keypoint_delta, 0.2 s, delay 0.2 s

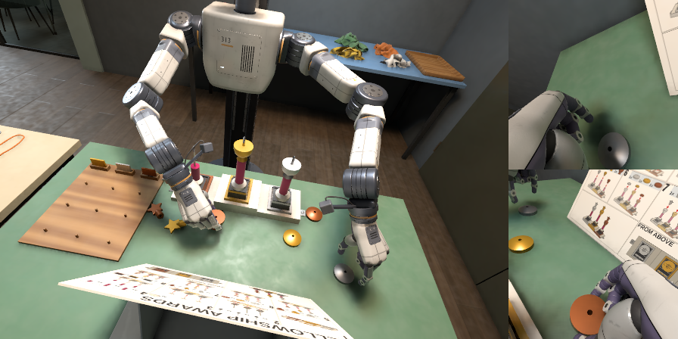R -39 593 405, 42 89 17, 37 0 -93, 33, tips 15 12 125, 15 77 126, 7 43 74, -10 40 66, -21 39 59. L 319 580 281, 0 100 -1, -38 1 93, 46, tips 15 -5 124, 15 -89 125, 6 -44 74, -10 -40 66, -22 -39 60. Base. Camera 1417, 8 69 72, 99 -12 0

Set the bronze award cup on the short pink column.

R500491500505499485493499516t501513499i502487498m500500496r500500496l501500496 L500500500499500504502500496t500500500i500500500m500501499r500500500l501500500 B500500500
